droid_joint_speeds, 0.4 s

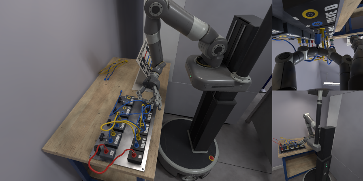R joints -9 52 -20 141 -43 -97 -56, 428 162 108, 32 83 -46, -88 44 17, 0, tips 0 -12 160, 30 95 176, 0 8 161, -30 94 176. Torso joints 868. Base. Camera 430 793 747, 6 -76 -65, -100 -6 -2

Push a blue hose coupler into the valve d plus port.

[0.04, 0.08, 0.01, -0.04, 0.00, -0.03, -0.03, 1.00, 0.000, 0.000, 0.000, 0.000, 0.000, 0.000, 0.000, 0.000, 0.000, 0.000, 0.000, 0.000, 0.000, 0.000, 0.000, 0.000]
